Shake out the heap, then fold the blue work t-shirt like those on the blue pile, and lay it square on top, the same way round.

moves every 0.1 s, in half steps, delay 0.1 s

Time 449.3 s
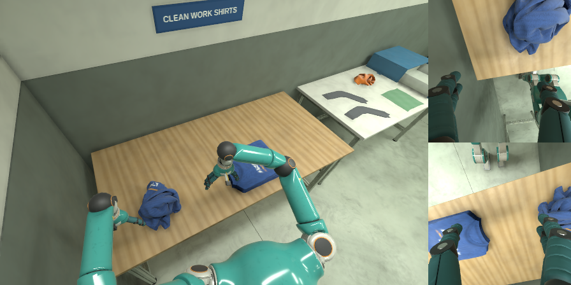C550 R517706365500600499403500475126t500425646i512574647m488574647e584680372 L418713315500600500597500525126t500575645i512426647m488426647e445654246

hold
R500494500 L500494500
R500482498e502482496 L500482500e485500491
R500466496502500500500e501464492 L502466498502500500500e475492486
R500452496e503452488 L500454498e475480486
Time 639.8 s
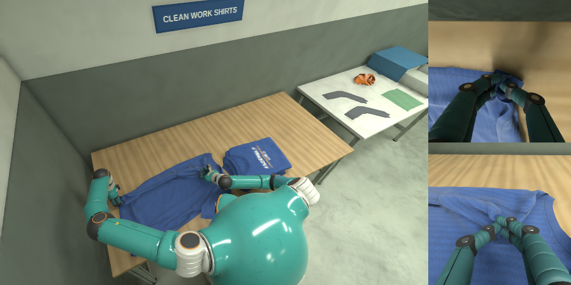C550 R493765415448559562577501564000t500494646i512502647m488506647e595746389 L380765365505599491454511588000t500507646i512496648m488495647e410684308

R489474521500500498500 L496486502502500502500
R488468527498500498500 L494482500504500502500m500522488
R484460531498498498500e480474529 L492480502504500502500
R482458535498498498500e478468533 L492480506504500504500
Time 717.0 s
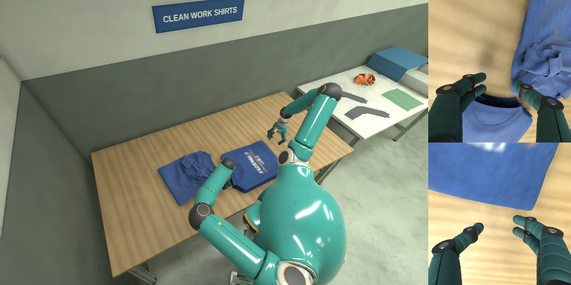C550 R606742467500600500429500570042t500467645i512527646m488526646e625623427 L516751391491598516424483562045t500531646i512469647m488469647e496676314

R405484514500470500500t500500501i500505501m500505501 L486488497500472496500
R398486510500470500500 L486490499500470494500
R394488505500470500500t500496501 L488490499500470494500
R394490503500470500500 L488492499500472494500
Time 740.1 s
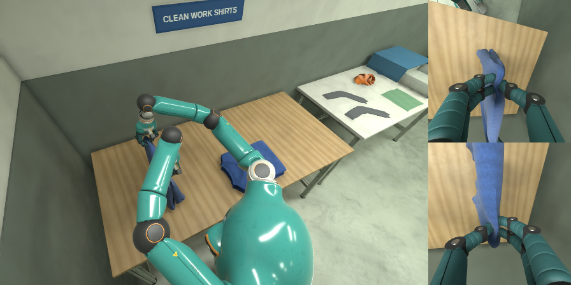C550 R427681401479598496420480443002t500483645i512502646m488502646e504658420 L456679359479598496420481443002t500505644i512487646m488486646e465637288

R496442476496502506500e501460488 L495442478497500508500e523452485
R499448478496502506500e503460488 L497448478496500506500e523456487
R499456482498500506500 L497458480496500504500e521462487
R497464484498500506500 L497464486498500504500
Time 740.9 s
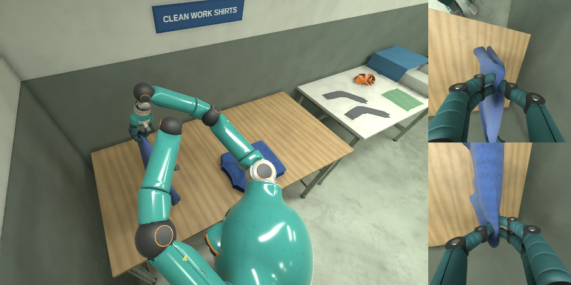C550 R426666395473596494421474445002t500483645i512503646m488502647e503649416 L455665353473596493421474444002t500505644i512487646m488486646e471625285

hold
hold
hold
hold
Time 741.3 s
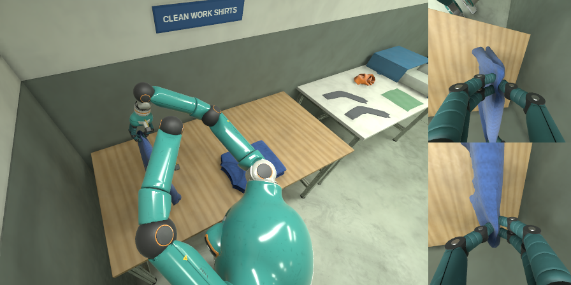C550 R426666395473596494421474445002t500483645i512503646m488502647e503649416 L455665352473596493421474444002t500505644i512487646m488486646e471625284

hold
B496497499
B487492496
B477486493
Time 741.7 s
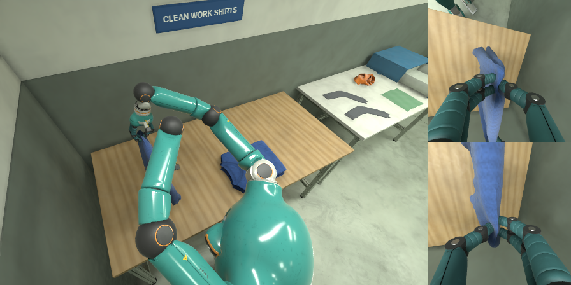C550 R427667396474596494420475445002t500483645i512503646m488502647e506649417 L456665353474596493421474445002t500505644i512487646m488486646e473625286

R512494503 B467480491
B459474488
B453470486
B449468485
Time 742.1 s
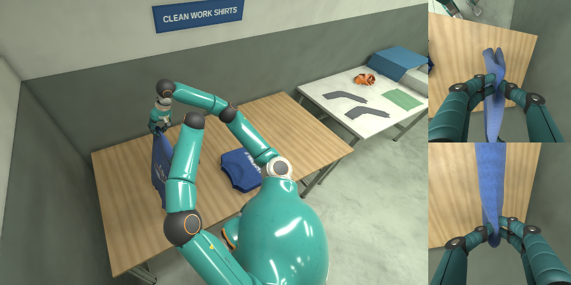C550 R451666406473596495419475448002t500483645i512503646m488502647e529649423 L478665362473596494419474447002t500505644i512487646m488486646e492625294

B446467485
B446467484
B448468484
B452470486
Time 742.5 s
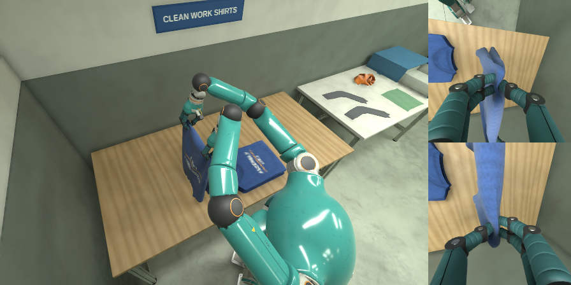C550 R483666418473596496416474452002t500483645i512503646m488502647e562649432 L509665373472596496417474451002t500505644i512487646m488486646e519625304

B458473488
B465478490
B474484492
B484491495
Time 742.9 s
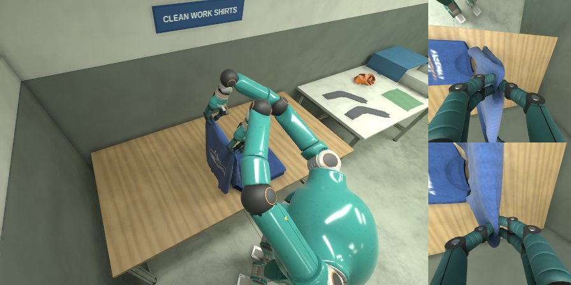C550 R506666426472596497415474454002t500483645i512503646m488502647e584649436 L529665380472596496415474454002t500505644i512487646m488486646e537625310

hold
hold
hold
hold
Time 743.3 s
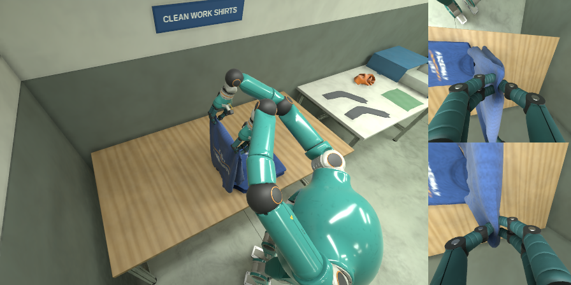C550 R506667426473596497415475455002t500483645i512503646m488502647e586649436 L529665380473596496415474454002t500505644i512487646m488486646e538625310

hold
hold
hold
hold
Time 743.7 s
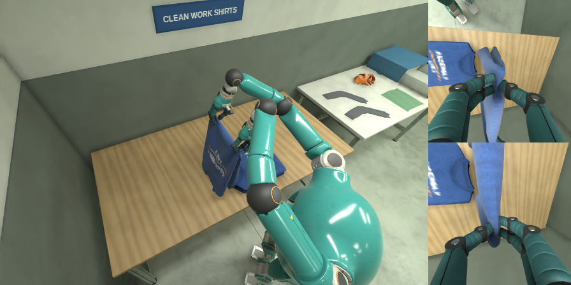C550 R507666426473596497415474455002t500483645i512503646m488502647e586649436 L530665380472596497415474454002t500505644i512487646m488486646e538625310

hold
hold
hold
R500500500 L500500500
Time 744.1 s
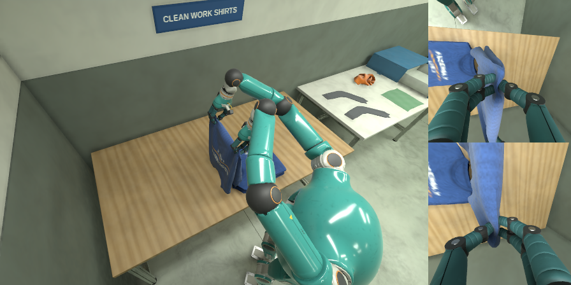C550 R507666426473596497415474455002t500483645i512503646m488502647e586649436 L530665380472596497415474454002t500505644i512487646m488486646e538625310

hold
hold
hold
hold
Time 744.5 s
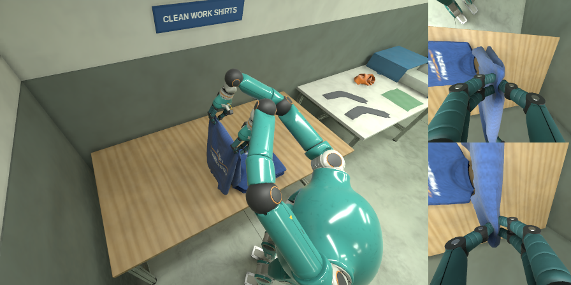C550 R507666426473596497415474455002t500483645i512503646m488502647e586649437 L530665380472596497415474454002t500505644i512487646m488486646e538625310

hold
hold
hold
hold
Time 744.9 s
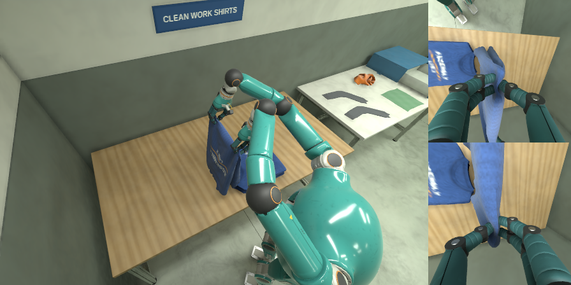C550 R507666426473596497415474455002t500483645i512503646m488502647e586649436 L530665380472596497415474454002t500505644i512487646m488486646e538625310

hold
hold
hold
hold
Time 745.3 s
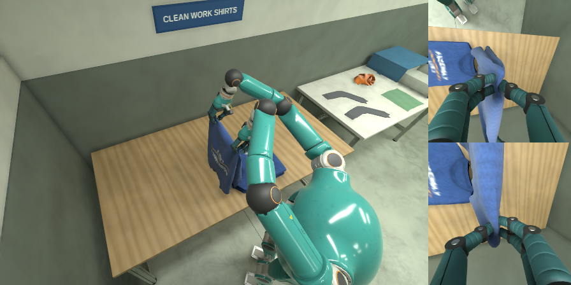C550 R507666426473596497415474455002t500483645i512503646m488502647e586649436 L530665380472596497415474454002t500505644i512487646m488486646e538625310

hold
hold
hold
hold
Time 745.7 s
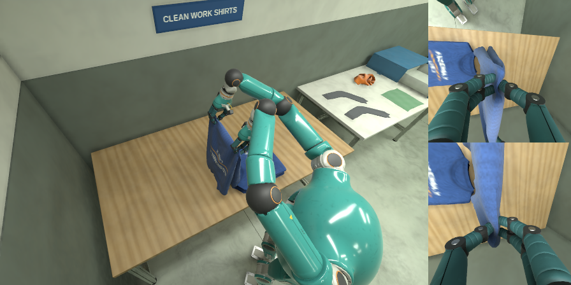C550 R507666426473596497415474455002t500483645i512503646m488502646e586649436 L530665380472596497415474454002t500505644i512487646m488486646e538625310

hold
hold
hold
hold
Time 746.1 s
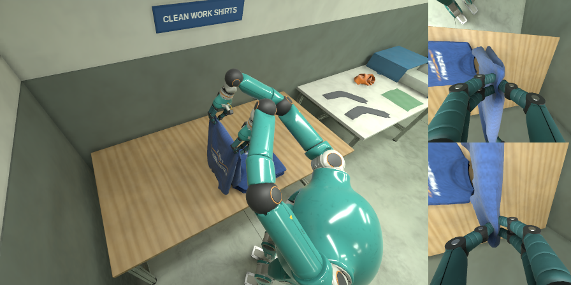C550 R507666426473596497415474455002t500483645i512503646m488502647e586649436 L530665380472596497415474454002t500505644i512487646m488486646e538625310

hold
hold
hold
hold
hold
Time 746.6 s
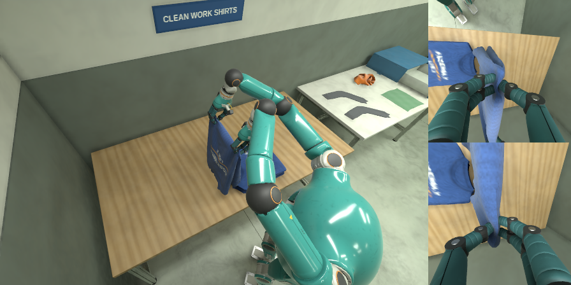C550 R507666426473596497415474455002t500483645i512503646m488502646e586649436 L530665380472596497415474454002t500505644i512487646m488486646e538625310

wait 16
R498506498 L498504498
R496512496 L496512496
R492518495 L494520494
R492524495 L492524495
R492530495 L492528495
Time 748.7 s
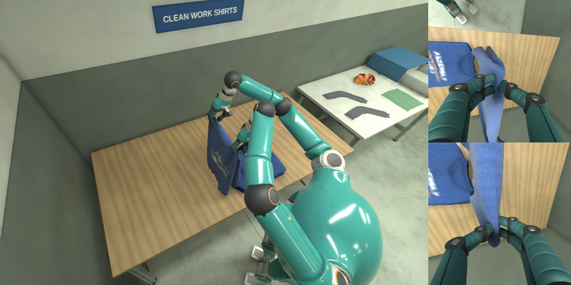C550 R506669425473596497415474455002t500483645i512503646m488502646e585651437 L529668379472596497415474454002t500505644i512487646m488486646e536627309

R494534494 L494532494
R496534494 L498534496502502500500
R496534498 L498534496
R498534498 L498534498
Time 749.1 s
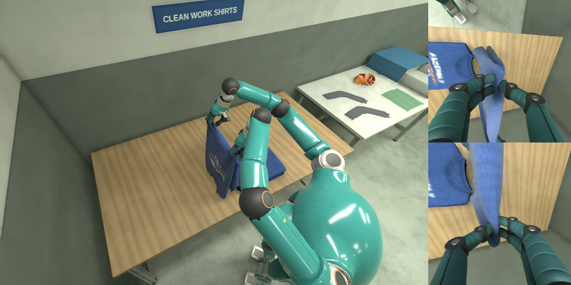C550 R504677424473596497415474455002t500483645i512503646m488502646e586655439 L528675378472596497415474455002t500505644i512487646m488486646e532629307

R500534500 L500534498
R502534502 L504536502
R506536504 L506536504498500498500
R510534505 L510534505
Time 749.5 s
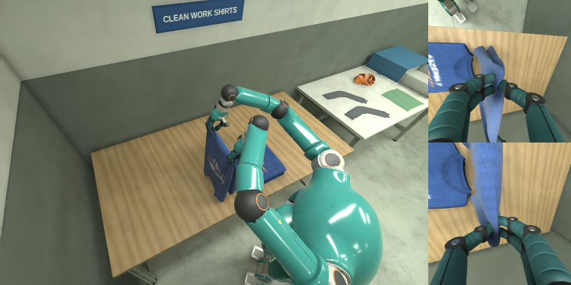C550 R504684424473596497415474455002t500483645i512503646m488502646e588659441 L528683378472596497415474455002t500505644i512487646m488486646e530632308

R512532507 L514530507
R517526509 L519526509
R521522511 L521522511
R527518512 L527520512
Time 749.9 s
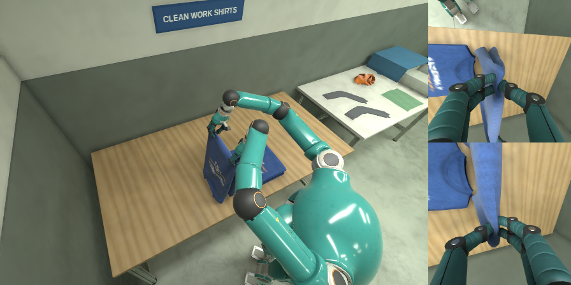C550 R507691426472596497415474455002t500483645i512503646m488502646e592663444 L531689380473596496415474455002t500505644i512487646m488486646e531635310

R531516516 L529516514
R531514516 L531514516498500500500
R531512516e535498516 L531512516
R531510516 L531510516
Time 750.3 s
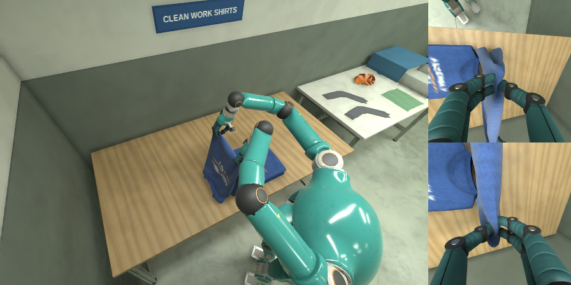C550 R514694429472596497415474455002t500483645i512503646m488502646e599664448 L538693383473596495415474455002t500505644i512487646m488486646e534636315

R531508516 L531508516
R529508516 L531508516500500498500
R531506518 L531506516
R531506518 L531504516
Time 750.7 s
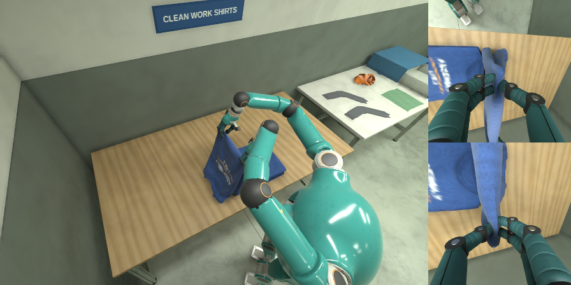C550 R521696432472596497415474455002t500483645i512503646m488502646e607664451 L545695386474596495415474455002t500505644i512487646m488486646e538637319

R531506516 L533504516
R531506516 L531506518
R531506516 L531508518
R533506516 L531508516498500500500
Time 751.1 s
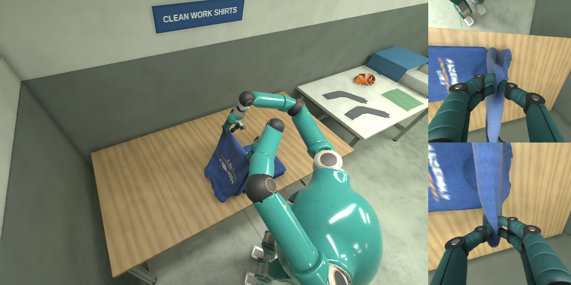C550 R528697436472596497415474455002t500483645i512503646m488502646e615664453 L551696390474596495415474455002t500505644i512487646m488486646e543638324

R531508518 L531506516
R531508518 L533508516
R531508516 L531508516
R531508514 L531508516500498498500
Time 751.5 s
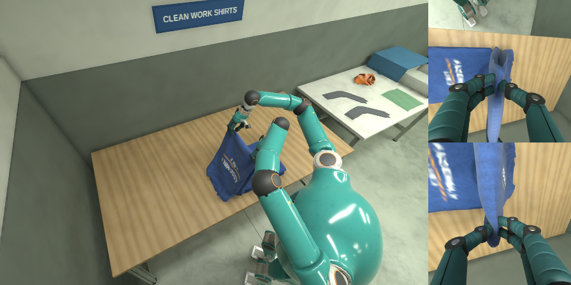C550 R535699440472596497415474455002t500483645i512503646m488502646e623663454 L558698394474596494415474455002t500505644i512487646m488486646e548639328

R529510516 L531510516
R531512516 L529512516
R531510516 L529512516
R529510516 L531510516
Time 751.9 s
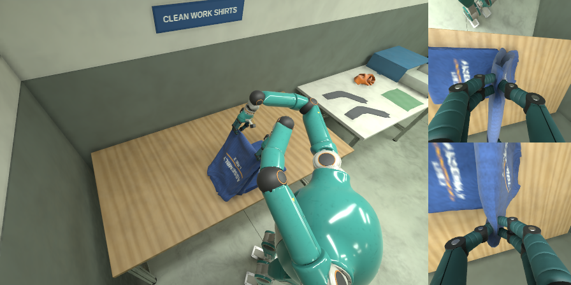C550 R541702443472596497415474455002t500483645i512503646m488502646e631662454 L565700397475597494415475454002t500505644i512487646m488486646e554641332

R529512516 L531510516498500500500
R529512516 L529512514
R531512516 L529514514
R529512516 L529514514500500498500
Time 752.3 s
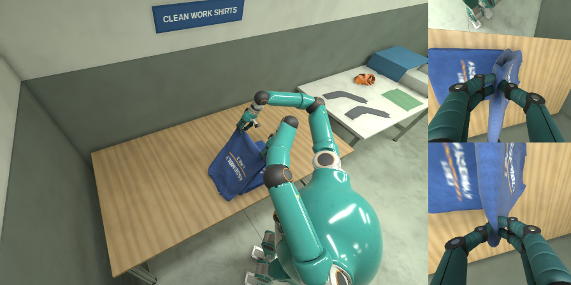C550 R548704446472596497415474455002t500483645i512503646m488502646e639660453 L572703400475596492415474455002t500505644i512487646m488486646e560644336

R527514514 L529514514
R525516512 L527514514498500500500
R523512511 L523514513
R517510509 L517512509
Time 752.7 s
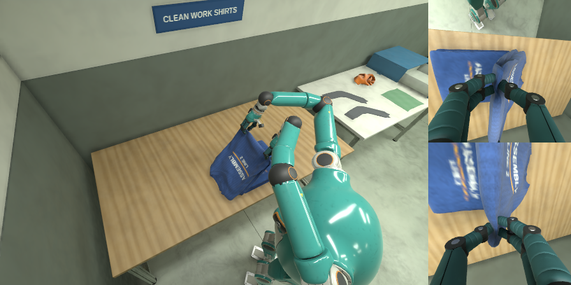C550 R554707449472596497415474455002t500483645i512503646m488502646e645657451 L578706404475596491415474455002t500505644i512487646m488486646e566647340

R510508507 L510506505
R506504504 L504502502
hold
L500500500
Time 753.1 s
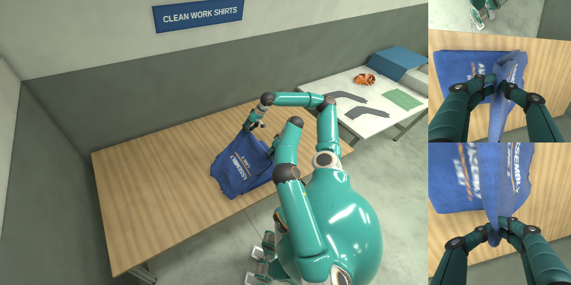C550 R556709451472596497415474455002t500483645i512503646m488502646e647656450 L580707404475596491415474455002t500505644i512487646m488486646e568648340

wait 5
R498500500
R498500498 L498500498 B500499500
R496500496 L496500496 B499498499
R494500496 L494500496 B498498499
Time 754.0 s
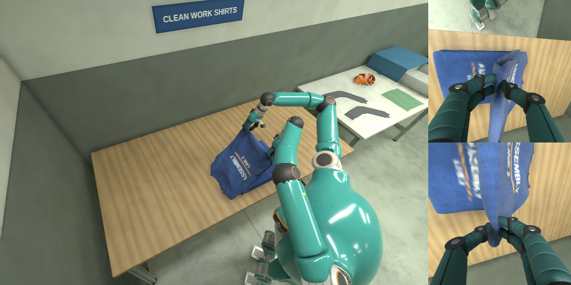C550 R555709450472596497415474455002t500483645i512503646m488502646e647657451 L579707404475596492415474455002t500505644i512487646m488486646e567648340

R494500496 L494500496 B498497499
R492498493 L492498495 B498496499
R488500493 L490500493500498498500 B498495498
R488500493500498500500 L490500493 B497495498
